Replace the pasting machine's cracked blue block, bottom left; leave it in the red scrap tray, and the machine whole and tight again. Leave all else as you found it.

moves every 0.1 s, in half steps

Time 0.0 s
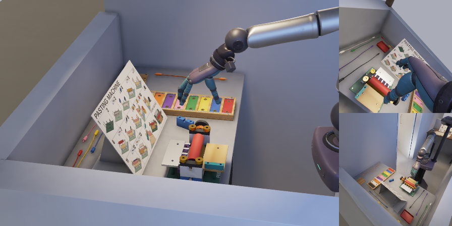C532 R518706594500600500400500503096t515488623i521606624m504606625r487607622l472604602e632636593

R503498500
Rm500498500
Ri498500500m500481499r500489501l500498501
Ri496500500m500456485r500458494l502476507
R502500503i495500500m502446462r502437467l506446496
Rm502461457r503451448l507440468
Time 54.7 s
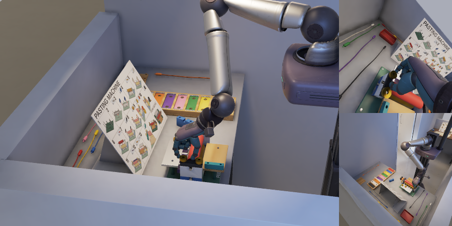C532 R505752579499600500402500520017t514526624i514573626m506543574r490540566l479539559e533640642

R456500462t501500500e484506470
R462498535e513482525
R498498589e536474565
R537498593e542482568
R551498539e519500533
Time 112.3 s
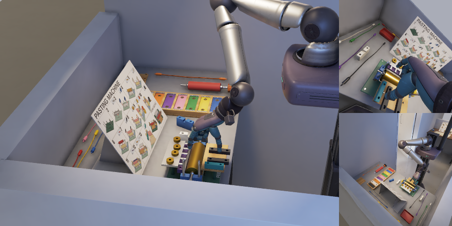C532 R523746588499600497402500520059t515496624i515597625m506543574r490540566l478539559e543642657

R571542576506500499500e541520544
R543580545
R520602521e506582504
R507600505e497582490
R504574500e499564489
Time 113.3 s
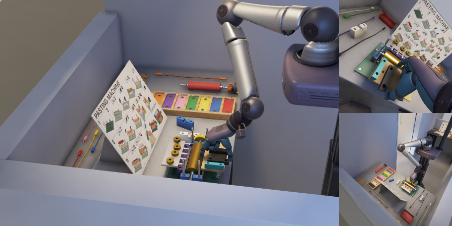C532 R533766598500600500402500520059t515496624i514597625m506543574r490540566l478539559e548658661

Rt500505500
hold
Rt499505500i500501500
Rt499505500
Ri500496501
Rt501512500i501487501m500500498r500500498l500501498
Rt501523500i501476501m500500497r500500497l501500497
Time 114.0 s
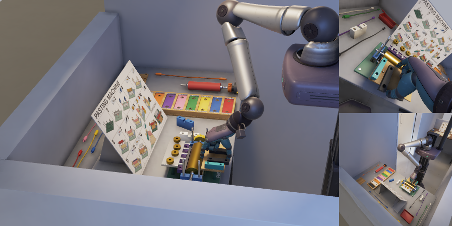C532 R532766598500600500402500520050t515504624i515595626m506543574r490540565l478539559e548658661

Rt502529498i502470499m500500497r500500497l501501497
Rm500500497r500500497l501501498
R498496501t502530497i502470499m500500497r500500497l501500498
R496488502m500500497r500500497l500500498
R496464502m500500497r500500497l500500498
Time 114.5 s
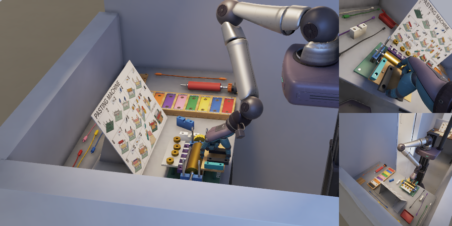C532 R532766598500600500402500520049t515504625i515593626m506544569r490540561l479540555e548657661

R498432501
R500398500i502471499m500500497r500501497l500501498
R502380508e517392520
R508388537m500500497l500501498e545380535
R510416571e573380550
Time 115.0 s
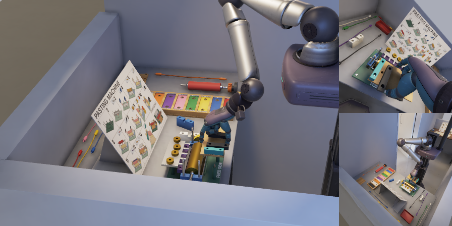C532 R532747599500600500402500520049t515504625i516593626m506544564r490541557l478541552e550639664

R513458608m500501498r499501499l500501499e598398560
R514492628e613426561
R517514638498500501500e618444559
R517522642e619456551
R518524644e617464543
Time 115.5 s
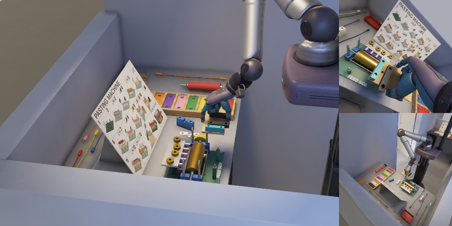C532 R534744625499600499402500520049t515504625i516593626m506545562r490542556l478542551e572623676

R519526641
R519540632498500501500
R517560615
R512590579
R506616542e522612525
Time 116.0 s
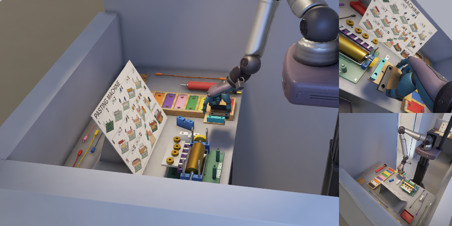C532 R537754651499600498402500520049t515504625i516593626m506545562r490542556l478542551e592626683

R503628514e506632517
R503626501
R504606498
R503582496
R501548497
